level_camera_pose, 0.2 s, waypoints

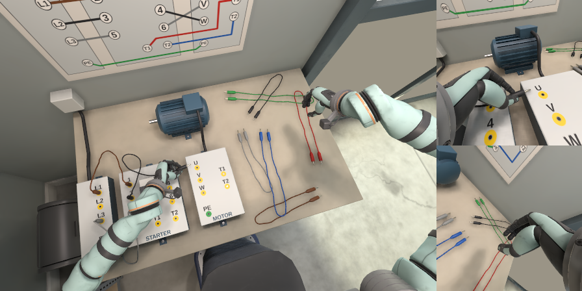R 311 555 320, 0 100 0, -27 0 96, 19, tips 13 24 104, 18 55 105, 3 55 105. L -92 717 166, 55 79 26, 43 0 -90, 0, tips 13 -31 104, 13 -48 105, 5 -37 58. Base. Camera 781, 6 94 33, 100 -6 0
R578639330500600500473500596019t500500500i500500500m500500500 L477679292555579526543500410000t500500500i500500500m500500500 B500500500

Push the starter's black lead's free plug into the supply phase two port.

R578639330500600500473500596020t500499500 Lt503476489i505524488m500500498
